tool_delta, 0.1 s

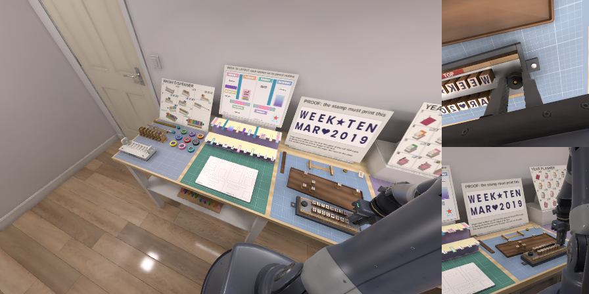R 552 641 198, 0 100 0, 94 1 -35, 23. Base. Camera 686, 0 72 69, 100 0 0

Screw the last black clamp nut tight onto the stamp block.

R500500500500500501515 B500500500
